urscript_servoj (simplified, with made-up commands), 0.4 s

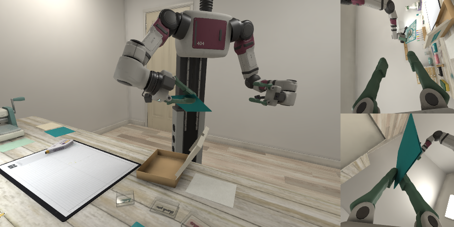R joints 21 39 82 108 -97 -12, 431 -222 1035, -6 93 -37, -43 31 85, 1. L joints -3 22 98 122 -80 2, 349 108 1035, 12 -98 18, 4 -18 -98, 50. Torso joints 889. Camera 938 -440 1128, -93 27 -26, 28 96 2
right: servoj([0.3618, 0.6773, 1.4344, 1.8840, -1.6995, -0.2174])
right: rq_move(254)
left: servoj([-0.0467, 0.3844, 1.7099, 2.1293, -1.4022, 0.0390])
left: rq_move(128)
set_torso([0.889])

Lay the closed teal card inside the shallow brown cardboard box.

right: servoj([0.3714, 0.7516, 1.4384, 1.7078, -1.8570, -0.3883])
right: rq_move(255)
left: servoj([-0.0468, 0.3832, 1.7109, 2.1281, -1.4021, 0.0393])
